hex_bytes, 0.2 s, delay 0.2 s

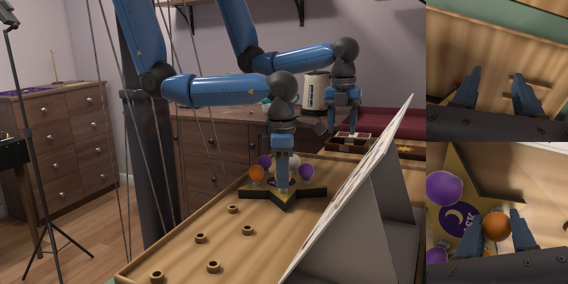R 146 346 805, 0 100 0, -19 0 -98, 39. L 358 288 1008, -1 100 0, 89 0 -46, 48. Base. Camera 417, -2 29 96, 100 7 0

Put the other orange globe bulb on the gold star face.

8008008008008008006D48008008008008008007D6800800800
